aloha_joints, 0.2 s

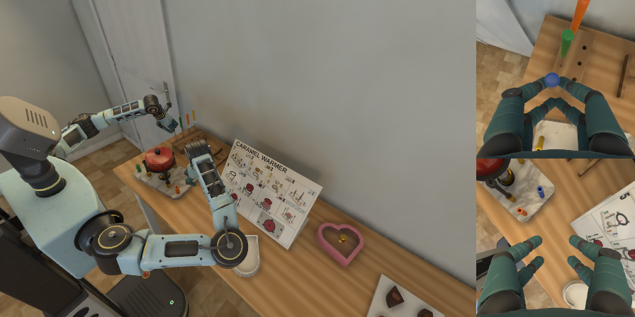R joints 82 55 -66 121 90 -88 102, 444 -139 201, 21 25 -94, 79 -61 1, 38, tips 19 -27 131, 19 27 131, -19 27 131, -19 -27 131. L joints 75 44 -65 84 -123 86 -40, 636 279 154, 43 12 -89, 26 -97 0, 8, tips 19 9 131, 19 -14 131, -19 -6 130, -19 5 130. Torso joints 704. Base. Camera 49 -607 874, 59 43 -68, 61 -79 4
[1.317, 0.765, -1.138, 1.467, -2.145, 1.503, -0.703, 0.07, 0.019, 0.009, 0.131, 0.019, -0.014, 0.131, -0.019, -0.006, 0.130, -0.019, 0.005, 0.130, 1.432, 0.967, -1.158, 2.112, 1.569, -1.543, 1.787, 0.34, 0.019, -0.027, 0.131, 0.019, 0.027, 0.131, -0.019, 0.027, 0.131, -0.019, -0.027, 0.131, 0.704, 0.000, 0.000, 0.000]

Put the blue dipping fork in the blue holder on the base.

[1.396, 0.745, -1.113, 1.454, -2.110, 1.590, -0.723, 0.00, 0.019, -0.002, 0.126, 0.019, 0.004, 0.123, -0.019, 0.008, 0.123, -0.019, -0.009, 0.123, 1.432, 0.967, -1.158, 2.112, 1.569, -1.542, 1.787, 0.34, 0.019, -0.027, 0.131, 0.019, 0.027, 0.131, -0.019, 0.027, 0.131, -0.019, -0.027, 0.130, 0.704, 0.000, 0.000, 0.000]
